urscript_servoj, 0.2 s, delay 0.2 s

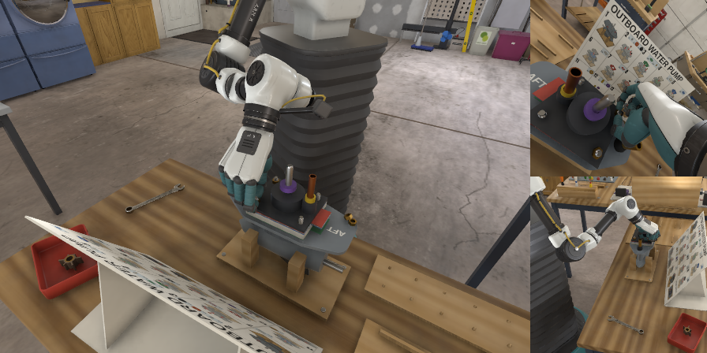R joints 0 33 107 2 -85 58, 416 -458 190, 0 1 -100, 62 -78 0, 0, tips 18 35 105, 23 58 107, 7 44 70, -10 40 62, -21 40 56. Torso joints 450. Base. Camera 781 -631 562, -70 38 -61, 47 88 1
servoj([0.0020, 0.5784, 1.8675, 0.0433, -1.4852, 1.0196])
rq_move(254)
set_thumb([0.018, 0.035, 0.105])
set_index([0.023, 0.058, 0.107])
set_middle([0.007, 0.044, 0.070])
set_ring([-0.010, 0.040, 0.062])
set_little([-0.021, 0.040, 0.056])
set_torso([0.450])
set_base([0.000, 0.000, 0.0000])

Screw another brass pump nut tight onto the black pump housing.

servoj([-0.0043, 0.5858, 1.8690, 0.0463, -1.4706, 1.0070])
rq_move(240)
set_thumb([0.018, 0.031, 0.107])
set_index([0.019, 0.062, 0.108])
set_middle([0.007, 0.044, 0.072])
set_ring([-0.010, 0.040, 0.064])
set_little([-0.021, 0.039, 0.057])
set_base([0.000, 0.000, -0.0002])
